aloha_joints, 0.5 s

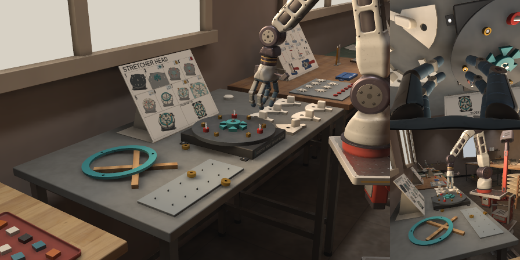R joints 28 5 134 3 35 -81, 636 -173 113, 11 -2 -99, 64 77 5, 41, tips 18 -28 147, 18 29 147, -18 29 147, -18 -29 146. Torso joints 373. Base. Camera 771 1427 584, 7 -94 -34, -100 -7 -2
[0.489, 0.095, 2.337, 0.054, 0.602, -1.406, 0.33, 0.018, -0.028, 0.147, 0.018, 0.029, 0.147, -0.018, 0.029, 0.147, -0.018, -0.029, 0.146, 0.373, 0.000, 0.000, 0.000]

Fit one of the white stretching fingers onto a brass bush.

[0.563, 0.132, 2.284, -0.141, 0.617, -0.635, 0.32, 0.018, -0.028, 0.147, 0.018, 0.028, 0.147, -0.018, 0.029, 0.147, -0.018, -0.029, 0.146, 0.373, 0.000, 0.000, 0.000]
